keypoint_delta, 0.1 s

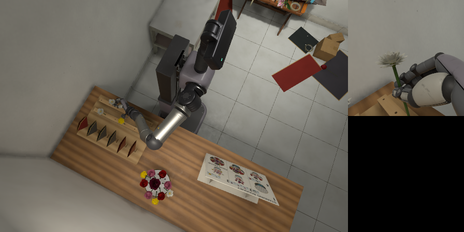R -390 1294 388, -93 37 3, -3 -14 99, 0, tips 13 36 104, 18 46 105, 3 47 105, -11 41 103. Base. Camera 1427, 1 97 23, 100 -1 0

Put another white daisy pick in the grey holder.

R504497497500500501500500501t501508497i500496499m500497498r500501500 B500500500
